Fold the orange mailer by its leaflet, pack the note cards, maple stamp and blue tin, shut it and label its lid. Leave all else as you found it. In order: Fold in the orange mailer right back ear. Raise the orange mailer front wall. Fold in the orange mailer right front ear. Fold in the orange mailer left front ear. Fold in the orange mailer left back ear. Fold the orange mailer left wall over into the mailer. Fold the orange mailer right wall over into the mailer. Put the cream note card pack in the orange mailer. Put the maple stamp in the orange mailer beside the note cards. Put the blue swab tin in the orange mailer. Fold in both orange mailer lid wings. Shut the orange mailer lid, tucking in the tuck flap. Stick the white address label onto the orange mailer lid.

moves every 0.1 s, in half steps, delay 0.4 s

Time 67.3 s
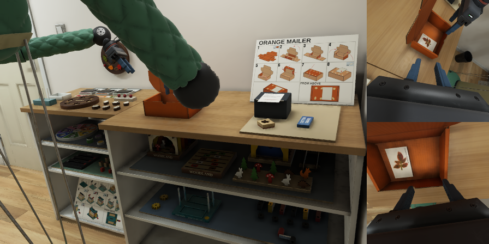C520 R486582553500600500596500471072e504546426 L432561595557577471481478404036e284521560

R575494429500484500500
R582496433499482498500
R584496439500482500497
R589496446500482500500
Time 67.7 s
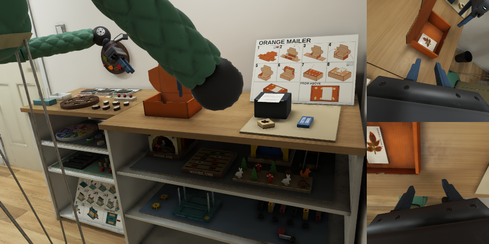C520 R499581538500600500598500481069e512543413 L432561595557577471481478404036e284521560

R593498448500480500500
R591498452500480500500
R592496453500482500500
R589496453500482500500
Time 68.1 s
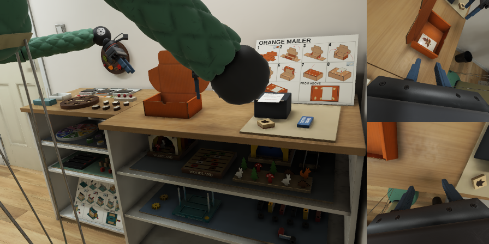C520 R519580522500600500600500496067e524533394 L432561595557577471481478404036e284521560

R591496452500480500500
R586496455500482500500
R580494460499484498500
R555496470500488497500
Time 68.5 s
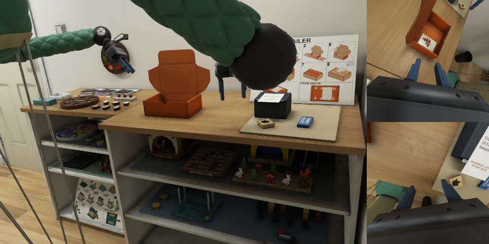C520 R540581512500600500599500511066e531523384 L432561595557577471481478404036e284521560

R533496481502492499500
R513496491500496500500
hold
R497496500
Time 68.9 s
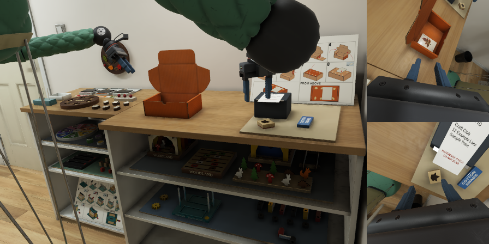C520 R558580503500600500597500524066e536516377 L432561595557577471481478404036e284521560

hold
hold
hold
R496496501
